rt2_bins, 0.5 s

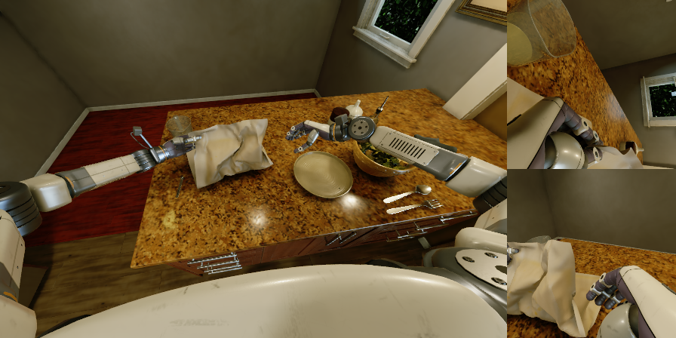R 555 -232 1145, -4 69 -72, 98 18 12, 51, tips 15 14 124, 21 79 126, 4 80 125, -12 82 122, -27 84 110. L 680 132 1117, 9 -99 12, -87 -2 50, 0, tips 13 -41 125, 20 -51 126, 5 -49 126, -12 -47 122, -28 -90 109. Base. Head -9 53. Camera 123 -12 1597, 59 -9 -80, -16 -99 0

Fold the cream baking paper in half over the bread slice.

0 156 135 132 194 156 139 112 128 128 128 128 128 128 127 128 128 128 128 128 128 128 128 128 128 128 128 128 128 255 128 128 128 128 128 128 128 128 128 128 128 128 128 128 128 128 128 128 128 128
